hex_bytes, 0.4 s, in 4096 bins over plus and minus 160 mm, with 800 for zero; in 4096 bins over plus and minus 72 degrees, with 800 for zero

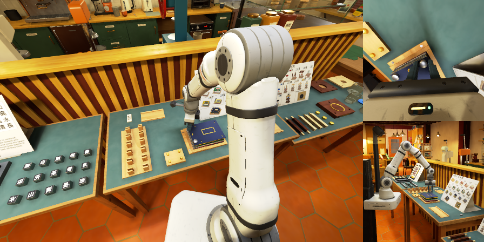R 45 602 487, 0 100 0, 14 0 99, 26. Base. Head 9 49. Camera 667, 0 75 66, 100 0 0

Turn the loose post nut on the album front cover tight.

8017FA8047FA7FB24EC3E800800800800800
